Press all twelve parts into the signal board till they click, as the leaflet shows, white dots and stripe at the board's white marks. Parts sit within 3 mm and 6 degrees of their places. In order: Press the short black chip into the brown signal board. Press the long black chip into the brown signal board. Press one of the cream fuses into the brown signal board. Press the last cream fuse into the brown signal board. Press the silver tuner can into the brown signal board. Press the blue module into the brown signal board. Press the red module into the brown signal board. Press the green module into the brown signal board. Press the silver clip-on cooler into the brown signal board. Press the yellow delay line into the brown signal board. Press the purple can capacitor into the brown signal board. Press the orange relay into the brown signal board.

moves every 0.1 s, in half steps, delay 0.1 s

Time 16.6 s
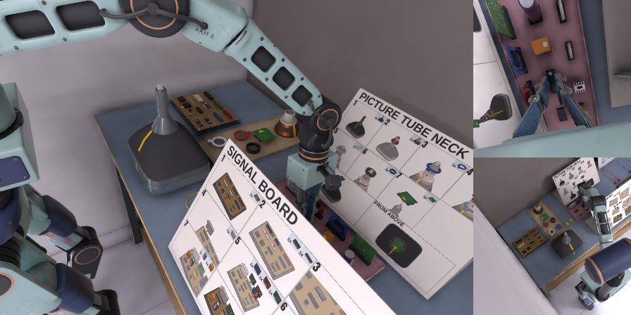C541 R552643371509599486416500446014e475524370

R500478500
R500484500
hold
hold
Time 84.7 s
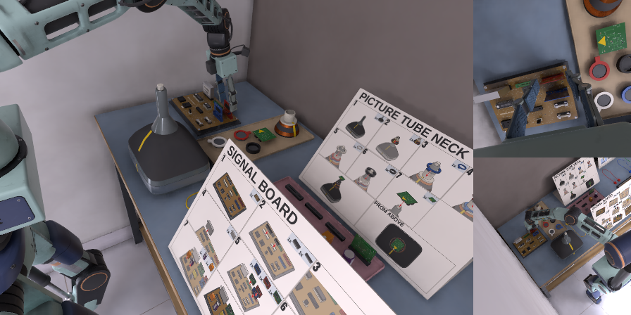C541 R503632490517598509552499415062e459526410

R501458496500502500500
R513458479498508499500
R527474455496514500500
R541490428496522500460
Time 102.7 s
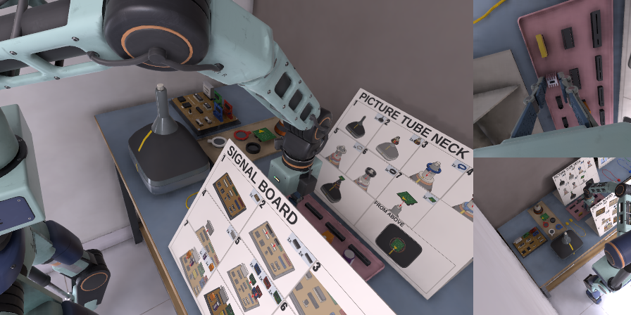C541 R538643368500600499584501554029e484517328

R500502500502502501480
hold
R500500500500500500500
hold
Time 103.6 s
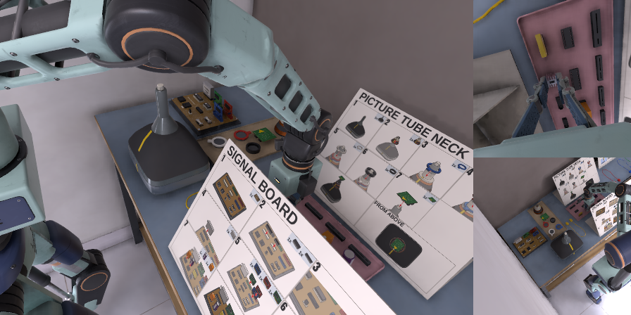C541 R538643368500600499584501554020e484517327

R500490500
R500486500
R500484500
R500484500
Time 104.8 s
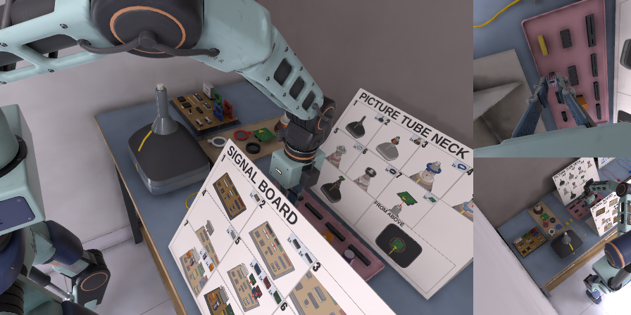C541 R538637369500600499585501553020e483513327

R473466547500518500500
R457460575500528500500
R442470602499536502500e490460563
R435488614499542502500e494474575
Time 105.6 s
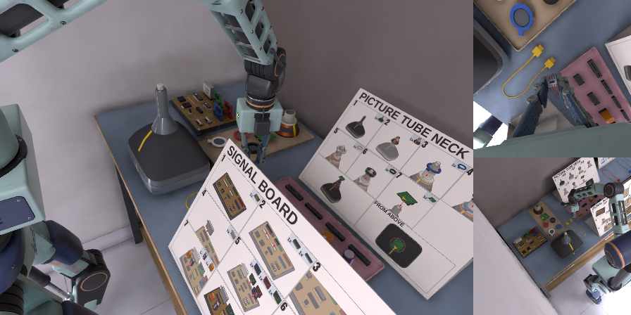C541 R516629407501600499600499506020e477500356

R431500619502544501500e478498593
R430498621500544500500e474502593
R430500623500546500500
R430502621502546501500
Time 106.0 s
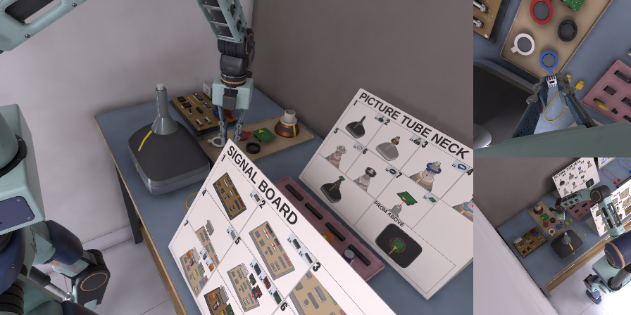C541 R501629434501600499596499472020e471501377

R434500618502546501500
R430498621502546501500
R430498623501546498500
R430500621501546498500e451536586
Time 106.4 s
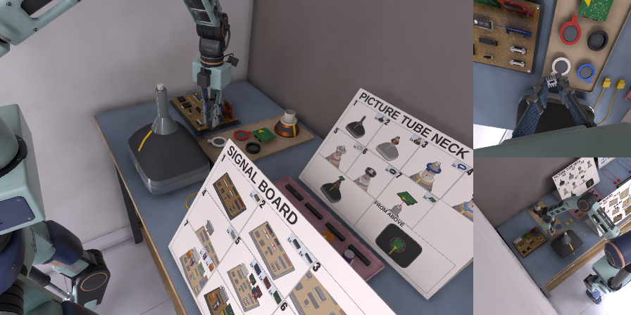C541 R487629460501600500581499442020e462505397

R433502620503544499500
R437510610502542501500
R450518588502534501500
R465526561501522498500
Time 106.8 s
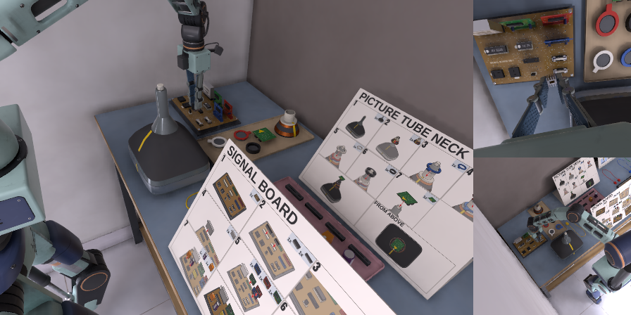C541 R471631486501600499556499417020e451516413

R484522530503512499500
R494516510
hold
hold
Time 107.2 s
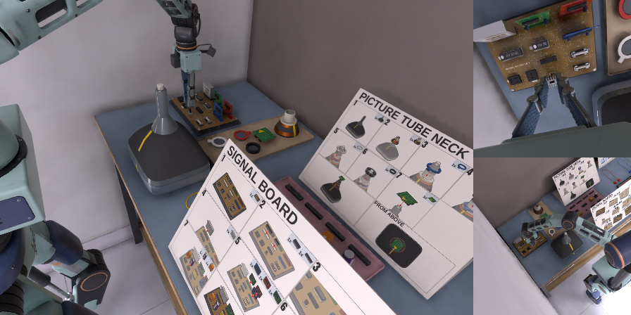C541 R469634490502600500552499414020e449520416

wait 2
R500500500
R500502500
R502504501
R502506501
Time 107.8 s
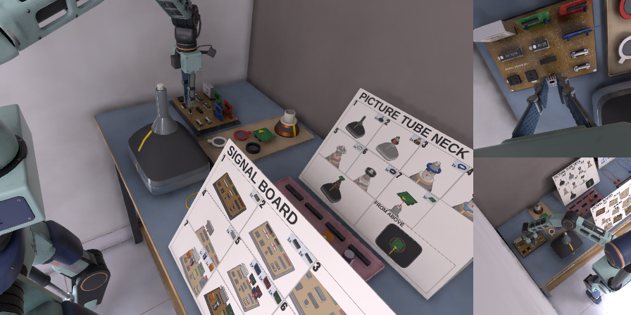C541 R469634490502600501552500415020e449521416

R500508500
R500508500
R500510500
R500510500
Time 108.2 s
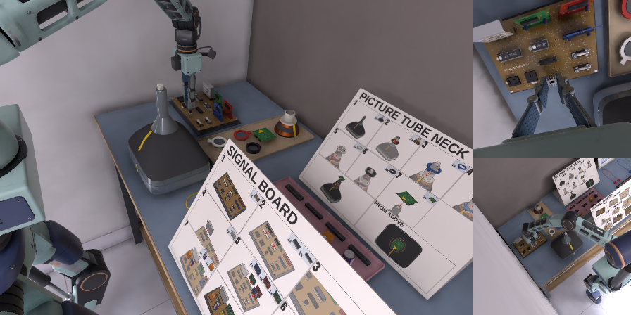C541 R469636490502600501552500415020e449522417

R500510500
R500508500
R500508500
R500508500
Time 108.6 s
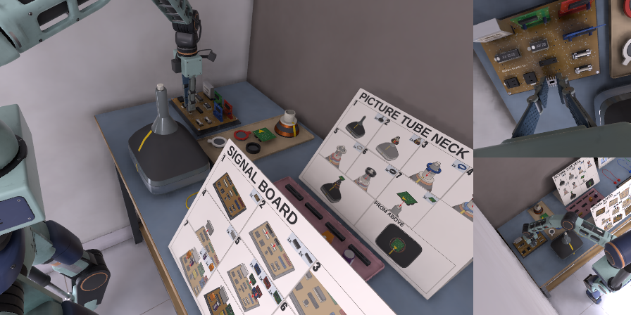C541 R469638490502600500552500415020e449523417

R500508500
R500510500
R500510500
R500510500
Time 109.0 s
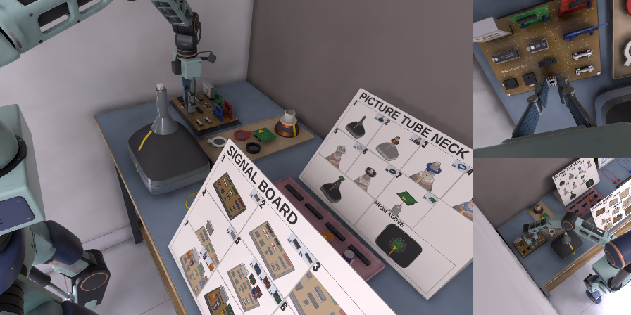C541 R469639490502600500552499415020e449524417

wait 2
R500504500
R500500500
R500498500
hold
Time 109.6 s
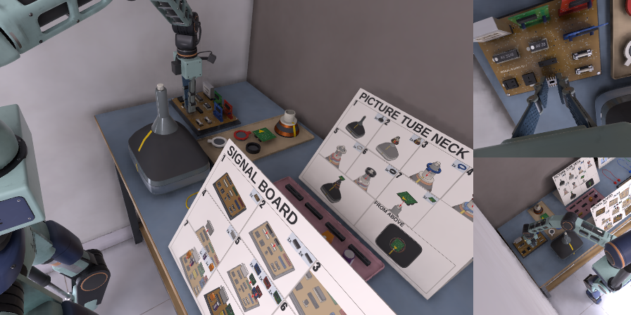C541 R469639490502600500552499415020e449524417

hold
hold
R500498500500500500515
R500498500500500500506
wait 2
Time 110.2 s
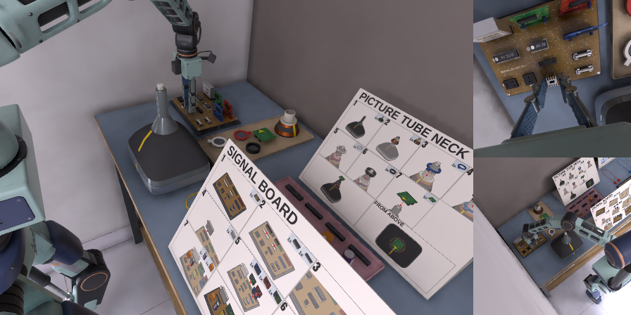C541 R469639490502600500552499415026e449523417

R500498500
R500492500
R501484498
R504472489500496500500
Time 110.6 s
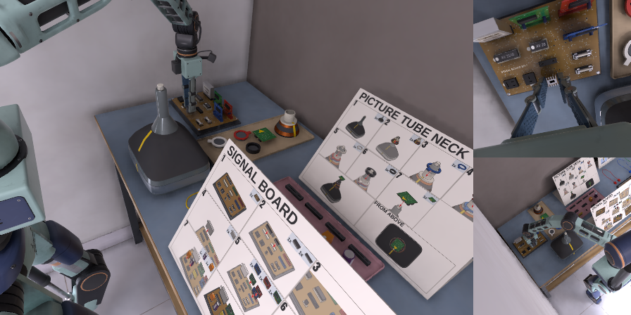C541 R469638490502600500552499415026e449522417

R513466473500488500500
R530474445500476500500
R547488420500466500492e549458442
R560498399499456502500
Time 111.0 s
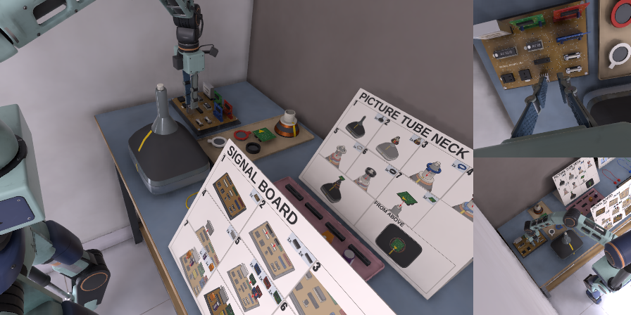C541 R474632482502600501563499422026e455513408

R564500388497452501500
R565500386498450499500
R565500386500450500500
R565500384499450502500
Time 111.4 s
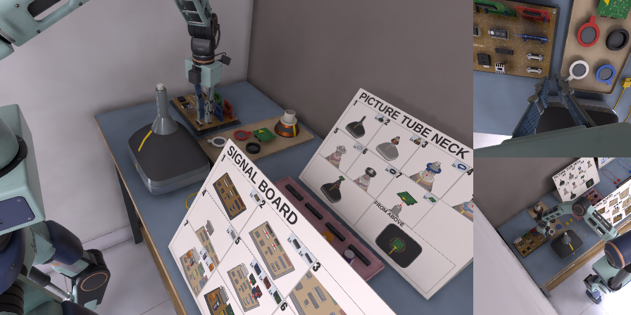C541 R488632457502600501586499450018e466505390

R565500384497450501500
R566500382498450499500e541492407
R564500383498450499500
R567500380497450501500
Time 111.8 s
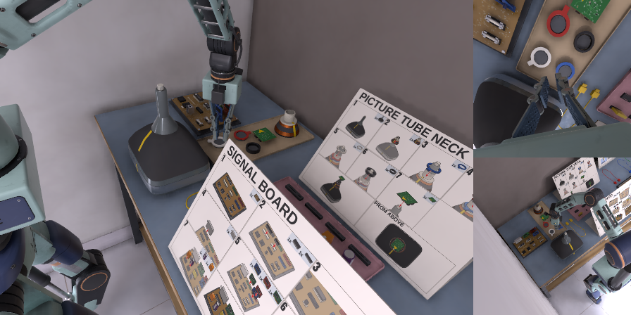C541 R502632432501600500599499485018e475502370

R565500386499450502500
R565502384500450500500
R564502381498448499500
R561504389498450499500e515518409
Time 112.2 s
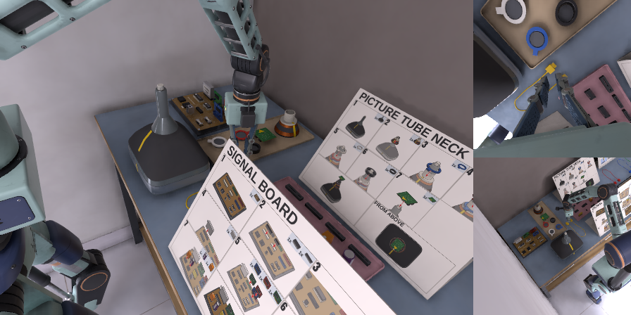C541 R516632406500600500597500523018e480503350

R558508396498456499500
R548516416500464500500
R531522448500476500500
R515520474498488499500
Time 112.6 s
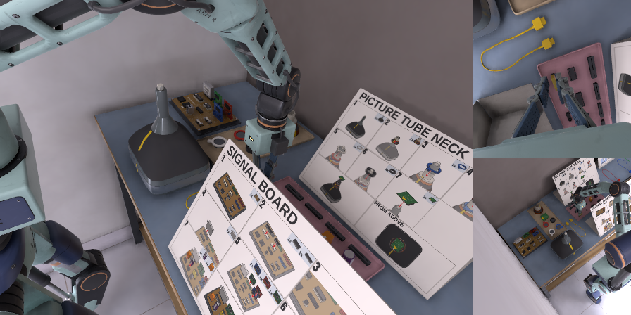C541 R527635386499600500586501551018e482509336

R506512490498496499500
R501506498
hold
hold
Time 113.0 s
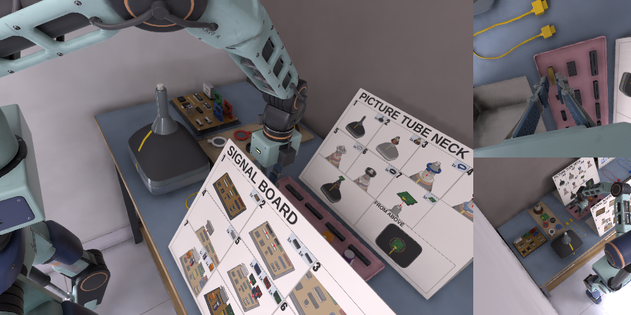C541 R528637384500600499584501554018e483510336

hold
R500504500
R501508498
R501512498
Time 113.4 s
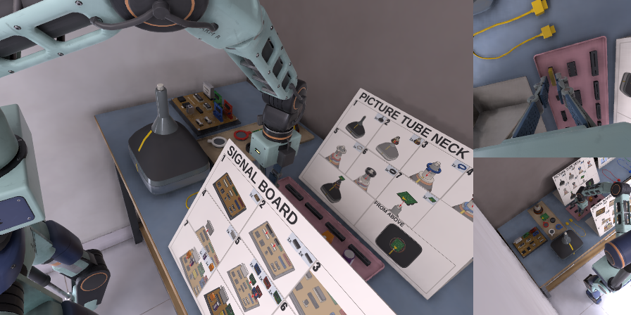C541 R528638384500600499584501554018e483510336

R500516500
R500516500
R500514500
R500510500
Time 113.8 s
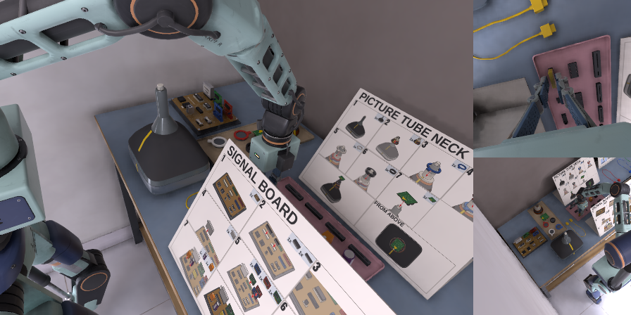C541 R528641383500600499584501554018e484512336

R500506500
hold
R500500500502500501482
hold
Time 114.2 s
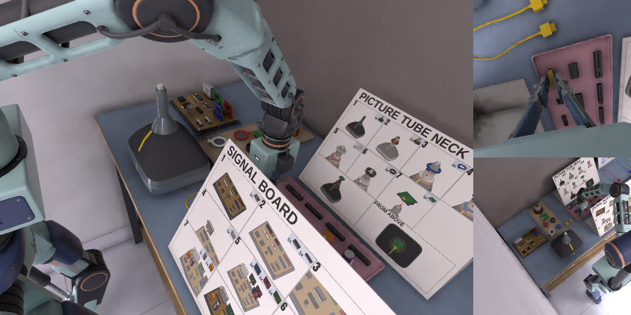C541 R528642383499600499584501554017e484513336

hold
hold
hold
R500498500
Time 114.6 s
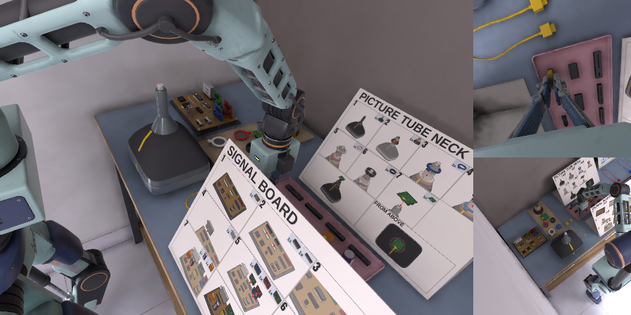C541 R528642383499600500584501554008e484513336

R500494500
R500490500
R500488500
R500482500
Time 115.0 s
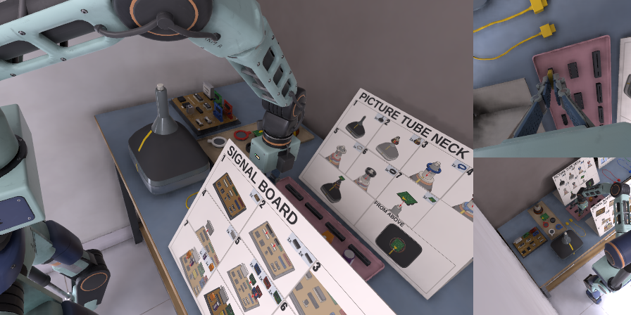C541 R528640383499600500584501554008e484512336

R500478500
R500484500
hold
hold
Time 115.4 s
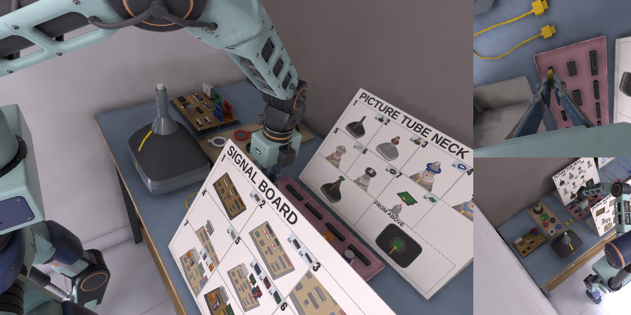C541 R528637383499600500584501554008e483510335

R497492507
R490480520
R476462549
R465452578e488470541
R452462604e492480559
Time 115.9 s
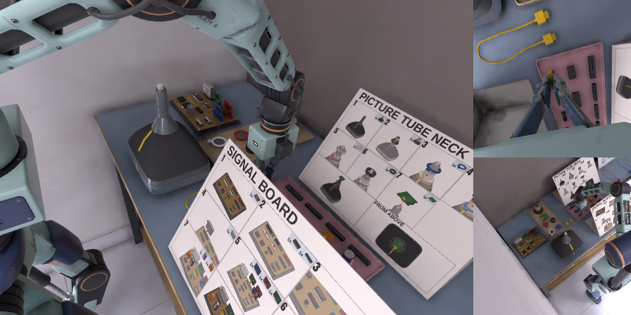C541 R525631391500600500584500554008e481505340

R445482616499502502500e497494572
R442494623e498504581
R443498626e496510585
R442500623e494514586
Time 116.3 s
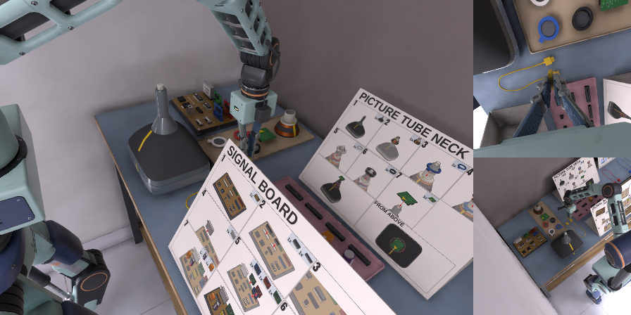C541 R513627417499600499585501553008e480505358

R443500622e489518586
R444500624502500501500e485522587
R442500625e482528590
R442500623e478532588
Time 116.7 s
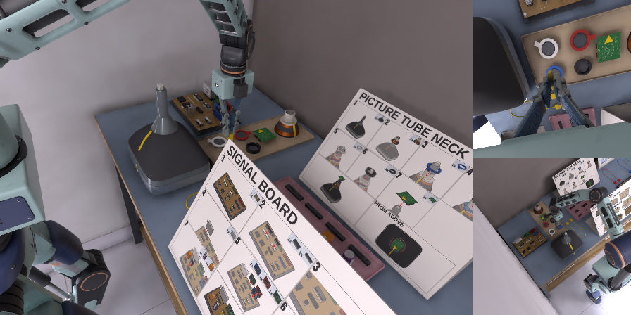C541 R501627444499600499585502553008e477510377

R442500625502502501500
R445500622
R443502622
R443508622500500500500
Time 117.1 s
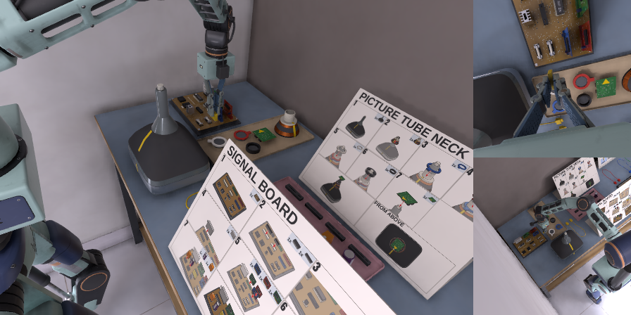C541 R489627471498600499585502552008e469520397

R447518612
R459532587
R475538559503500499500
R490530530
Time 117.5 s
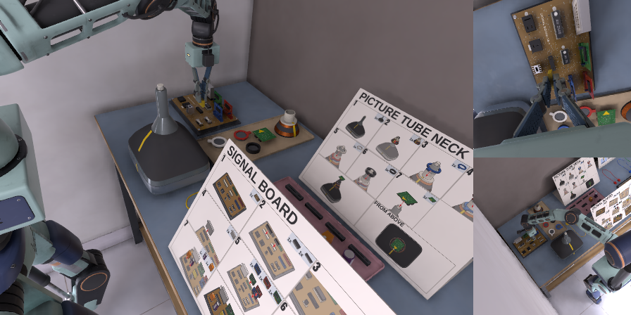C541 R478632492498600498585503552008e457534414

R497518512
hold
R501502498
hold
